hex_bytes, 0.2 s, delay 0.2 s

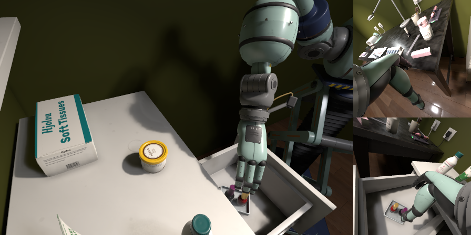R 210 400 276, 11 99 -2, -28 1 -96, 85, tips 15 -3 124, 21 97 126, 4 97 125, -13 97 121. L 566 312 109, 0 100 0, 27 0 96, 96, tips 15 12 123, 21 -106 124, 4 -106 125, -13 -107 122. Camera 1263, 4 64 77, 100 -6 0

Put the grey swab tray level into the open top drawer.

80D7FC7628008008001C7800800800800800800800800800800800800800800800800800800000800800800800800800800800800800800800
